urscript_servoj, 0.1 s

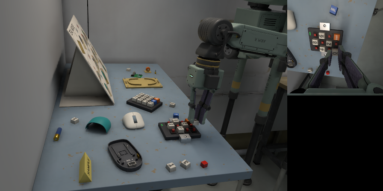R joints -97 101 82 86 84 93 91, 583 468 64, 8 9 -99, -98 -15 -9, 16. Torso joints 574. Base. Camera 843 1054 396, -15 -90 -41, -99 13 7
servoj([-1.6899, 1.7706, 1.4332, 1.4989, 1.4591, 1.6262, 1.5896])
rq_move(220)
set_torso([0.574])
set_base([0.000, 0.000, 0.0000])

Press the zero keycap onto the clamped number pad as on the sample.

servoj([-1.6110, 1.7652, 1.4596, 1.3436, 1.4074, 1.7123, 1.7416])
rq_move(237)
